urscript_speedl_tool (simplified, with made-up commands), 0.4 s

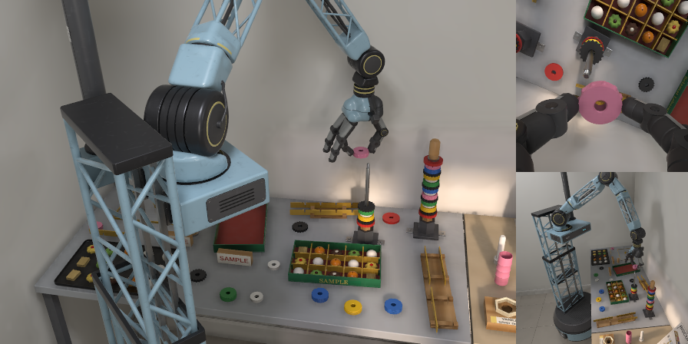R 256 910 1628, -3 100 0, -98 -3 -19, 43, tips 0 -36 176, 30 95 176, 0 30 178, -30 95 176. Base. Camera 2009, -3 51 86, 100 6 0

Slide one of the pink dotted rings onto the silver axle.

speedl(in_tool([0.023, -0.021, 0.014, 0.00, 0.01, -0.19]), a=5)
rq_move(208)
set_thumb([0.000, 0.000, 0.000])
set_index([0.000, 0.000, 0.000])
set_middle([0.000, 0.000, 0.000])
set_ring([0.000, 0.000, 0.000])
set_base([0.000, 0.000, 0.000])
